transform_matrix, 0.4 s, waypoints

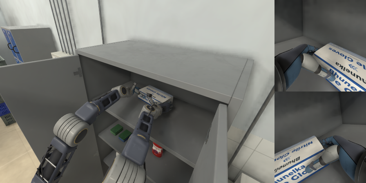R 904 -27 44, 72 60 -36, 64 -77 0, 81, tips 12 -11 103, 18 89 104, 3 90 105, -11 90 102. L 914 139 44, 67 -53 -52, -62 -78 0, 81, tips 12 11 103, 18 -89 104, 3 -89 105, -11 -90 102. Camera 273 -345 519, 67 55 -50, 64 -76 1
right matrix: 0.279 0.640 0.716 0.904 0.229 -0.768 0.597 -0.027 0.932 -0.003 -0.361 0.044; gripper: 0.081; thumb: 0.012 -0.011 0.103; index: 0.018 0.089 0.104; middle: 0.003 0.090 0.105; ring: -0.011 0.090 0.102
left matrix: 0.407 -0.622 0.669 0.914 -0.320 -0.783 -0.533 0.139 0.856 0.003 -0.518 0.044; gripper: 0.081; thumb: 0.012 0.011 0.103; index: 0.018 -0.089 0.104; middle: 0.003 -0.089 0.105; ring: -0.011 -0.090 0.102

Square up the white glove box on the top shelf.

right matrix: 0.234 0.728 0.644 0.972 0.254 -0.686 0.682 -0.054 0.938 0.004 -0.346 0.044; thumb: 0.013 -0.010 0.103
left matrix: 0.434 -0.517 0.738 0.960 -0.260 -0.856 -0.447 0.110 0.863 0.002 -0.506 0.044; thumb: 0.013 0.010 0.103
